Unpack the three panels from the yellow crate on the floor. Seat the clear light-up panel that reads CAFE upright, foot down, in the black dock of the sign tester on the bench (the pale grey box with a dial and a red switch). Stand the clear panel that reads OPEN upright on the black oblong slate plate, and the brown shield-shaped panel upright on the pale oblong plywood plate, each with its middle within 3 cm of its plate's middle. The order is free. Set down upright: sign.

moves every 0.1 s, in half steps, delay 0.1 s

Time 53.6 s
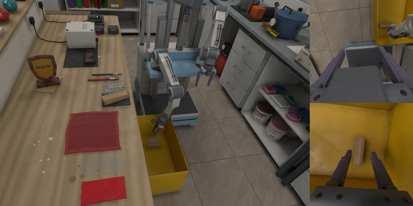C543 R529849521470595494479499598045e554717509 L602715527500600500402500480080e615613588

R500534500 L500534500e500538502
hold
hold
hold
hold
R501520496
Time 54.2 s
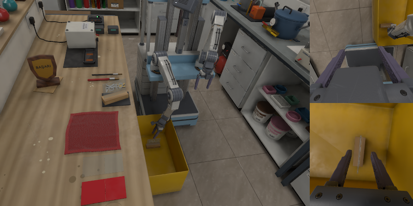C543 R529853521469595494479500598045e555721509 L602719527500600500402500480080e616618589

R501540494
R503564493
R503578493
R503582494
R501576496498500498500
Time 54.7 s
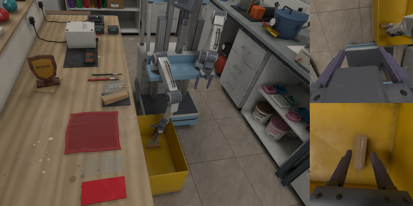C543 R530865520469595494480499598045e553732512 L602719527500600500402500480080e616618589

R500562498
R500548500
hold
R502514500
hold
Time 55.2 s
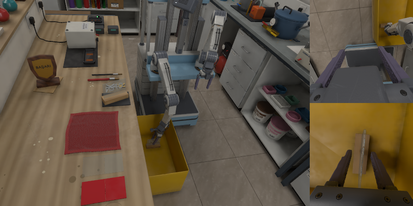C543 R530874520470595494480500598045e552740516 L602719527500600500402500480080e616618589

hold
hold
R500500500500500500460
R500500500500500500460
R500500500500500500469
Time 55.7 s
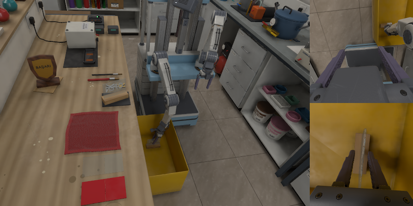C543 R530874520470595494480500598004e552740516 L602719527500600500402500480080e616618589

hold
R500498500
R500484500
R500466500
R500440500
R498418500
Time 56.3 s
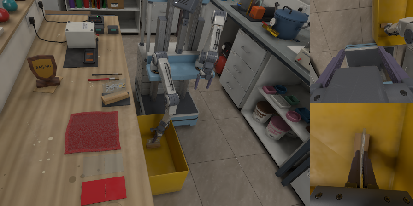C543 R530870520470595494480500598005e552737514 L602719527500600500402500480080e616618589

R500394500
R500376500
R500364500
R500364500
R500380500
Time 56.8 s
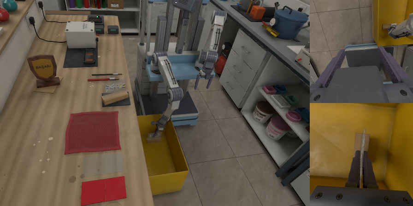C543 R530847519471595493480501598005e555715507 L602719527500600500402500480080e616618589

R500404502
R500438502
hold
hold
hold
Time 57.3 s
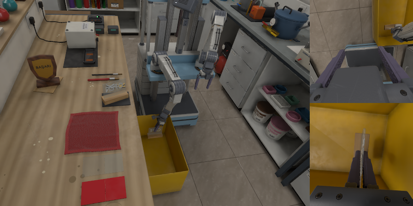C543 R530834520470595494480500598005e555703506 L602719527500600500402500480080e615618589

R500498500
hold
R500498500
R500492500e502492500 L500494500e500494498
R500480500e502480500 L500482500e500482498
R500464500e502464500 L500464500e500466498
R500448500e500448500 L500448500e500452500
R500434500e500434500 L500434500e501444504
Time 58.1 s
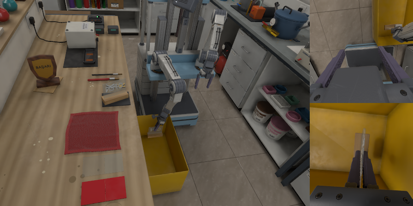C543 R530831520470595494480500598005e555698506 L602716527500600500402500480080e616613589

R500432500e500432500 L500432500e501442504
R500436500e500436500 L500436500e502442502
R500438500e502438500 L500438500e500442502
R500440500e502440500 L500440500e500442500
R500440500e502440500 L500442500e500442500
